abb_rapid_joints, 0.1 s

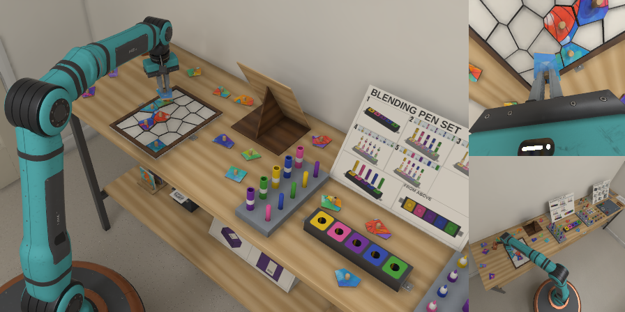R joints -52 13 91 0 75 -48, 510 574 71, 0 1 -100, -99 -17 -1, 11. Base. Camera 370 -842 1092, 19 69 -69, 96 -27 -1
MoveAbsJ [-51.9,13.3,90.9,0.1,75.1,-48.0], vmax, fine, tool0;
g_MoveTo 10.6;
Set_base [0.0,0.0,0.0];

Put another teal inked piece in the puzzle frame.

MoveAbsJ [-46.9,11.5,93.2,0.0,75.2,-72.5], vmax, fine, tool0;
g_MoveTo 0.0;
Set_base [0.0,-0.2,0.0];
